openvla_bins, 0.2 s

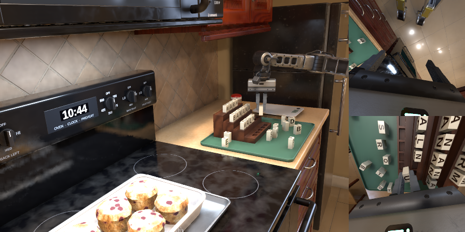R 375 -39 1292, 6 96 29, -95 -3 31, 15. L 557 -76 798, 6 95 29, 25 27 -93, 110. Camera 470, -6 -95 -29

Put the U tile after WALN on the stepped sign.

114 132 132 130 165 137 0 128 128 128 128 128 128 255
